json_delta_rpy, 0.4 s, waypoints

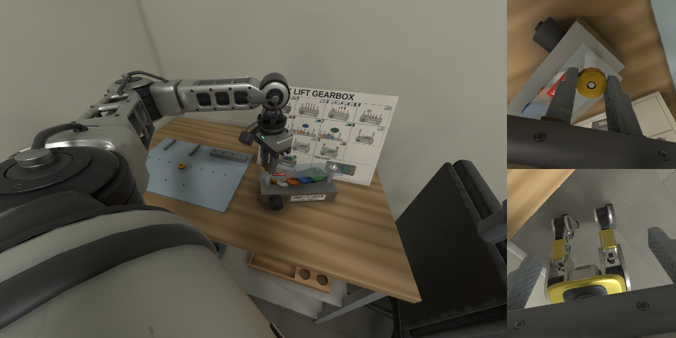R 300 -99 324, 0 0 -100, 0 -100 0, 110. L 391 290 129, 0 0 -100, 22 97 0, 28. Base. Head 45 43. Camera 99 59 461, 52 52 -68, 71 -71 0

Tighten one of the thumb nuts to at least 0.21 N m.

{"right": {"position": {"x": -0.1, "y": -0.2, "z": -0.1}}, "left": {"position": {"x": 0.3, "y": -0.1, "z": 0.7}, "rotation": {"roll": 0.0, "pitch": 0.0, "yaw": -21.7}, "grip": 0.38}, "head": {"pan": -0.1, "tilt": 0.0}}
